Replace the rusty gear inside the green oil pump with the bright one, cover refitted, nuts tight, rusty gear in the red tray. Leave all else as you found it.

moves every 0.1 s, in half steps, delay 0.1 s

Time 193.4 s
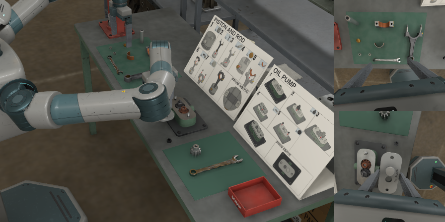C538 R496770600501600500409501459072e493697515 L454749708500600500555500416128e373697730

R478570490
R489556495
R494536498
R496518499
R498506499
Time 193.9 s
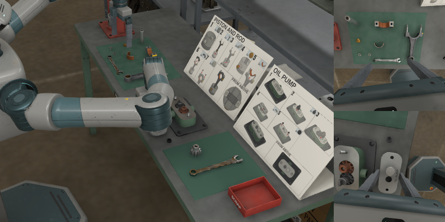C538 R493784599500600500409500460072e494703514 L454749708500600500555500416128e373697730

hold
hold
R498498499500500500514
hold
hold
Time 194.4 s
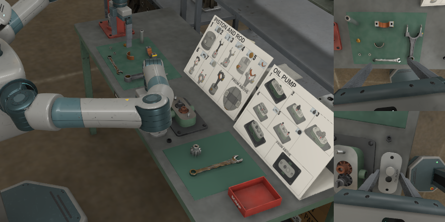C538 R493784599500600500409500460079e494703514 L454749708500600500555500416128e373697730

hold
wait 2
R498486499
R498470499e498482501
R498446499e495470503
R500434500
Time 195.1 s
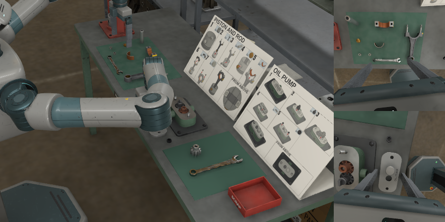C538 R493781599500600500409500459086e494702514 L454749708500600500555500416128e373697730

R505440503
R517454507
R538456512
R561448518500500500460
R583448524500500500460
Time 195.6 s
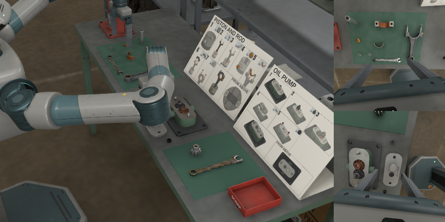C538 R497770600500600500409500459085e493697515 L454749708500600500555500416128e373697730

R598456528500500500464e504486547
R604470530
R600482529
R579492523
R554498516
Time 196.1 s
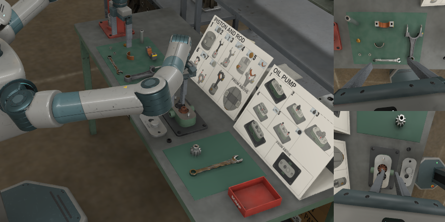C538 R518763606499600500409499459036e494694523 L454749708500600500555500416128e373697730

R529498508
hold
R502498501
hold
hold
hold
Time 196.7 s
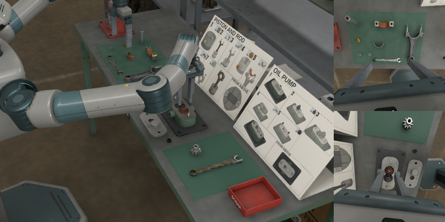C538 R524763608500600500409500459036e494695527 L454749708500600500555500416128e373697730

hold
hold
R496498501
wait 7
R501512498
R501526498
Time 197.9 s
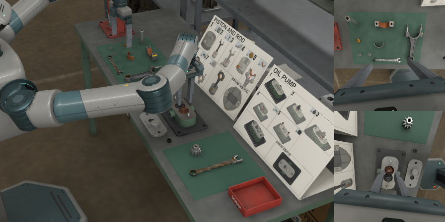C538 R523763608500600500409500459036e494695527 L454749708500600500555500416128e373697730

R501538498
R498538499
R496534499
R496526499
R498516499
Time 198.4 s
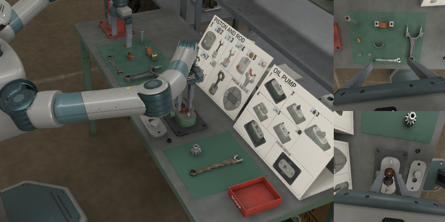C538 R523771608500600500409500459036e495699527 L454749708500600500555500416128e373697730

hold
hold
hold
R498498499500500500464
hold
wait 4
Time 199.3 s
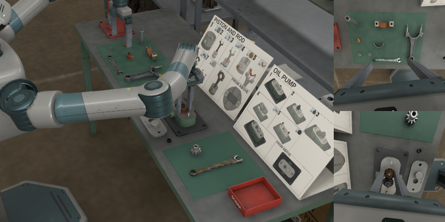C538 R524772608500600500409500459025e495700527 L454749708500600500555500416128e373697730

hold
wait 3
R498490499
R498482499
R498472499
R498462499
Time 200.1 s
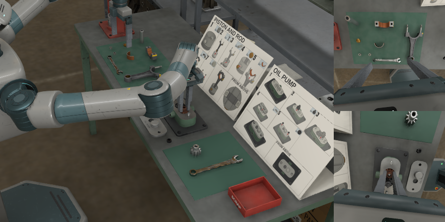C538 R524771608499600500409500459021e495700527 L454749708500600500555500416128e373697730

R498454499
R498448499e494472507
R496442499
R499440498499500498500
R504456485
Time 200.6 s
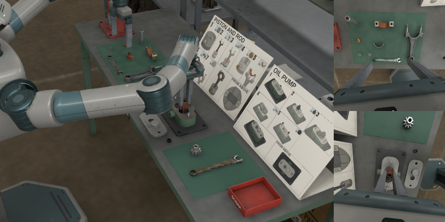C538 R524761608500600500409500459021e494693528 L454749708500600500555500416128e373697730

R513474466
R528490435
R542496406501500498500
R554496384
R557496372499500496500
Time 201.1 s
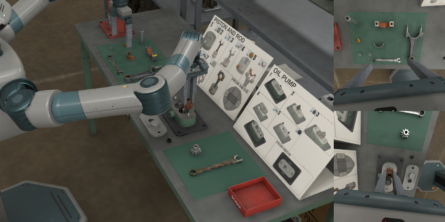C538 R529757596501600500409501459021e492694516 L454749709500600500555500416128e373697730

R559496371e484514421
R559498371499500496500e482510427
R559500371
R557502370497500495500
R557504370
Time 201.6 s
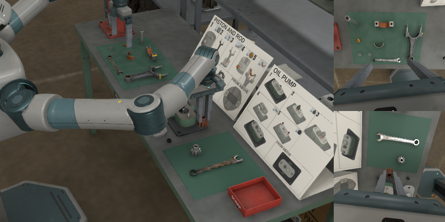C538 R541757571503600500409503459021e489696502 L454749708500600500555500416128e373697730

R559506371497500495500
R559506371
R559508371499500496500e487514463
R557510372499500496500e486512467
R557512372e488512474
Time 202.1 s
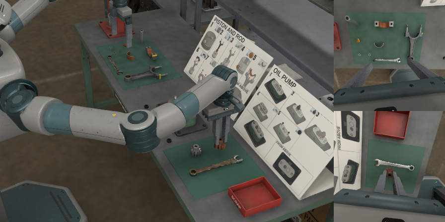C538 R554759543505600499409504459021e485701490 L454749708500600500555500416128e373697730

R557514372497500495500e494512484
R559514373497500495500
R556514376
R554514384497500495500
R541510407
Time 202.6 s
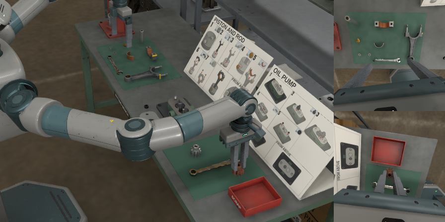C538 R567763515507600499409506459021e483704485 L454749708500600500555500416128e373697730

R527506437499500496500
R515500469
R505496489
hold
hold
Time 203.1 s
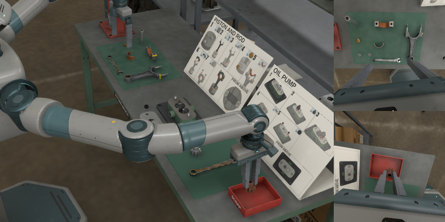C538 R574765501509600499409508459021e484705486 L454749708500600500555500416128e373697730

hold
hold
R495494503
hold
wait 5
R498514499
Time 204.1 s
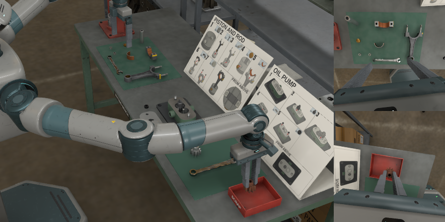C538 R574765501509600499409508459021e484705486 L454749708500600500555500416128e373697730

R499534498
R499552498
R498554499
R496542499
R496528499
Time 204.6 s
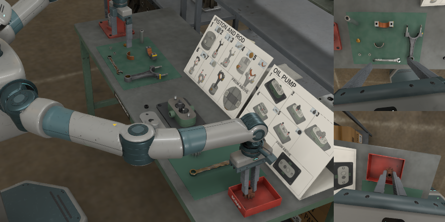C538 R574775501509600498409508459021e484709485 L454749708500600500555500416128e373697730

R496512499
hold
hold
hold
R496496501499500498515
hold
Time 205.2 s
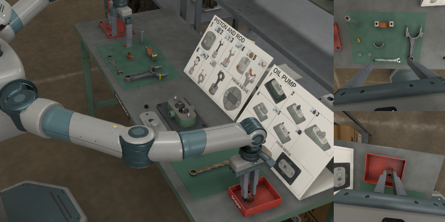C538 R574777501509600499409508459022e484710485 L454749708500600500555500416128e373697730

hold
hold
R498498501
hold
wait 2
R498484499
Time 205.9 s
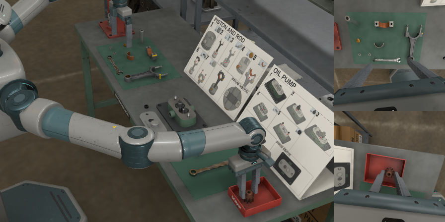C538 R574777501510599498409508459036e483710484 L454749708500600500555500416128e373697730

R498472499
R498454501
R495446503
R486454515499500502500
R475470531
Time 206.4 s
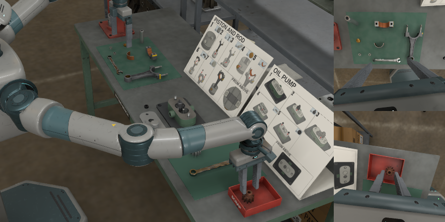C538 R574770501510599498409509459036e483708485 L454749708500600500555500416128e373697730

R454480558501500504500
R437480582501500504508e486488482
R421478603501500504500e490486485
R413480616500500506500e493486494
R410486619502500507500e499490502
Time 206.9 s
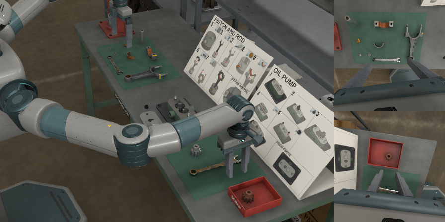C538 R563766516508600498409506459044e481706481 L454749708500600500555500416128e373697730

R410490619502500507500
R408496618504500507500
R408500618502500509500
R411504617502500509500
R417508610502500509500e519490538
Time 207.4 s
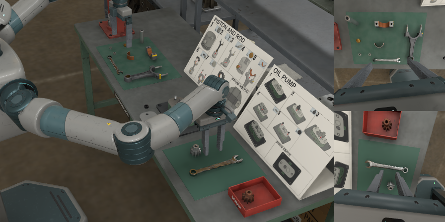C538 R544765542504600499409503459044e481704482 L454749708500600500555500416128e373697730

R433508588
R451506561
R472502536
hold
R495498505
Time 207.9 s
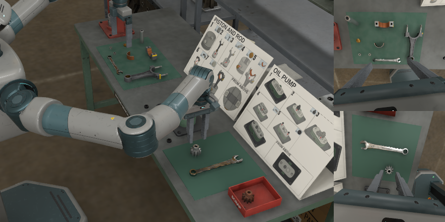C538 R533766557501600499409501459044e484702487 L454749708500600500555500416128e373697730

hold
hold
hold
hold
R498498499
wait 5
R501516498
R501536498
